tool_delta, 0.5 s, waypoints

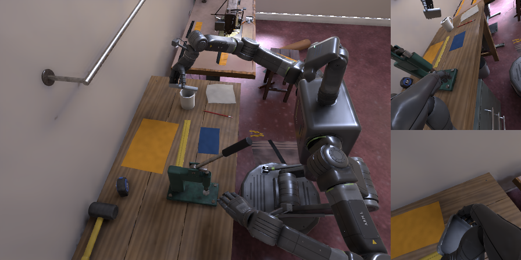R -102 726 852, -13 73 -67, -61 48 64, 85, tips 15 -3 124, 21 97 125, 4 97 125, -12 97 122, -27 93 108. L 141 858 282, 0 100 0, 48 0 -88, 96, tips 15 31 112, 22 -124 112, 4 -124 113, -13 -125 110, -29 -120 89. Camera 932, -2 78 62, 100 2 0

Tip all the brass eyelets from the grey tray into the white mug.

R499519492502511506485t501528500i499483501m500492500r500497500 L500500500t500500500m500501500r500500500l500500500
